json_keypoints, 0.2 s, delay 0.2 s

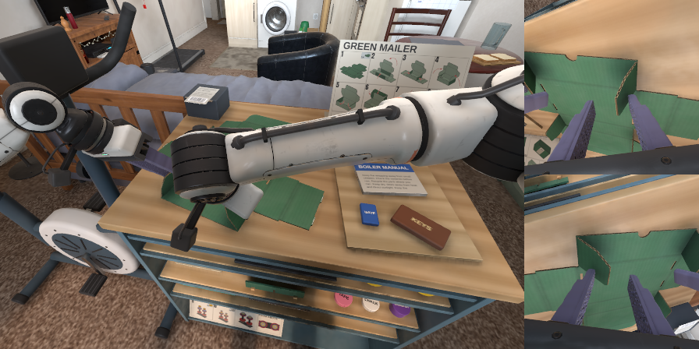R 474 105 58, 57 9 -82, 35 87 34, 50. L 526 240 58, 38 -44 -81, 30 89 -34, 50. Base. Head 5 44. Camera 152 7 431, 72 6 -69, 9 -100 0
{"right": {"points": [405.6, 94.7, 155.7, 461.9, 74.8, 45.9, 486.4, 136.0, 69.7]}, "left": {"points": [480.8, 292.4, 156.0, 537.1, 271.1, 46.4, 515.7, 208.4, 70.2]}, "base": [0.0, 0.0, 0.000], "head": [0.089, 0.766]}

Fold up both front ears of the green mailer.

{"right": {"points": [407.9, 102.2, 124.0, 467.4, 90.0, 14.7, 490.7, 149.6, 43.2]}, "left": {"points": [478.3, 285.5, 124.3, 530.9, 255.3, 15.0, 508.4, 195.1, 43.3]}}
